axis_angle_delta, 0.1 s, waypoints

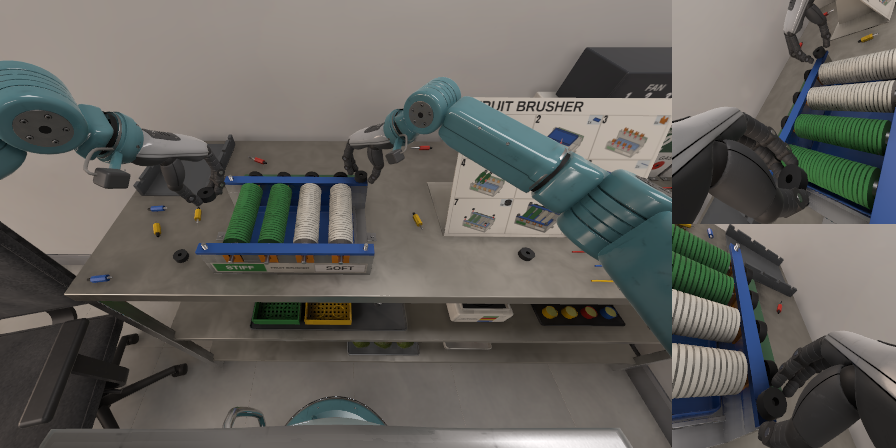R 603 -61 965, 2 2 -100, 68 73 3, 36, tips 12 21 124, 24 72 125, 6 72 125. L 475 233 1031, 0 0 -100, -83 56 0, 21, tips 15 -28 124, 24 -65 125, 6 -64 125. Base. Head 0 52. Camera 143 -1 1359, 62 0 -78, 0 -100 0

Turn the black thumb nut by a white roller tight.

right position: -0.4 0.1 -0.1; rotation: -0.62 0.78 -0.06 0.8; gripper: 3.6; thumb: 0.2 -0.1 0.1; index: 0.0 -0.1 0.0; middle: 0.0 0.0 0.0
left position: 0.0 0.0 -0.1; rotation: 0.11 -0.01 -0.99 0.6; gripper: 0.7; thumb: 0.1 -1.8 -0.5; index: -0.1 1.0 -0.3; middle: 0.0 0.8 -0.4
base: 0.0 0.0 0.0
head: -0.3 -0.1
